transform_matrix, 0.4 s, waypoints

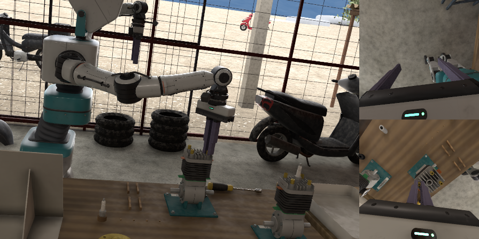R 546 -485 225, 0 0 -100, -62 79 0, 9. L 324 299 416, 0 0 -100, 0 -100 0, 128. Base. Camera 165 -1718 638, 20 95 -24, 97 -18 14
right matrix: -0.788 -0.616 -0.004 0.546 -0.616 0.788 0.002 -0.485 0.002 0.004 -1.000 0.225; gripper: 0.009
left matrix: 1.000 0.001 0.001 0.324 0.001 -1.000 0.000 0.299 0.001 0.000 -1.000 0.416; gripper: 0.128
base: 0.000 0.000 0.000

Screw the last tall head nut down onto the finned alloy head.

right matrix: -0.981 0.196 0.001 0.546 0.196 0.981 -0.003 -0.485 -0.002 -0.003 -1.000 0.225; gripper: 0.000
left matrix: 1.000 0.001 0.000 0.324 0.001 -1.000 0.000 0.299 0.000 0.000 -1.000 0.416
